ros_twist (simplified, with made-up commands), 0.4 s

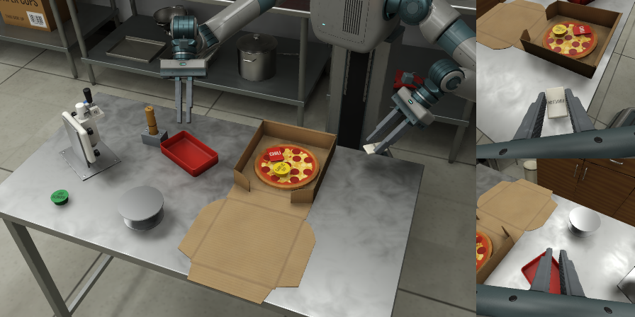R 829 -99 168, 57 40 -72, 58 -81 0, 14. L 533 354 90, 52 -41 -75, -61 -79 1, 37. Base. Camera 1592 755 1030, -56 -49 -67, -62 78 -5

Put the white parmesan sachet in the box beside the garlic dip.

right_twist: {linear: {x: -0.001, y: 0.000, z: 0.000}, angular: {x: -0.01, y: 0.01, z: 0.00}}
right_gripper: {position: 0.009}
left_twist: {linear: {x: -0.001, y: -0.001, z: 0.000}, angular: {x: 0.00, y: 0.00, z: 0.00}}
left_gripper: {position: 0.035}
cmd_vel: {linear: {x: 0.000, y: 0.000}, angular: {z: 0.000}}
